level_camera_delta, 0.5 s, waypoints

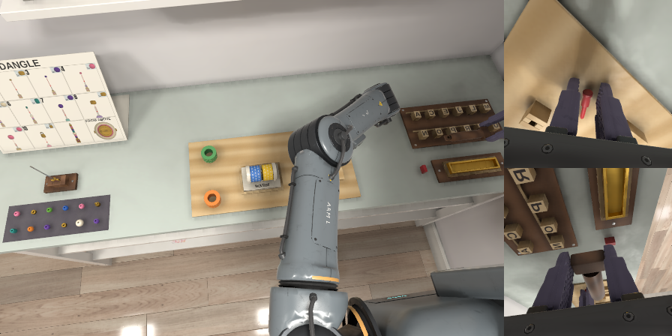R 688 775 423, -42 91 -6, 14 0 -99, 37. L 279 910 430, -7 100 -6, 64 0 -77, 22. Base. Camera 1752, -1 93 37, 100 1 0

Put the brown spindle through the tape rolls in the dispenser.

R500499500500500500490 L500501500500500500478 B500500500
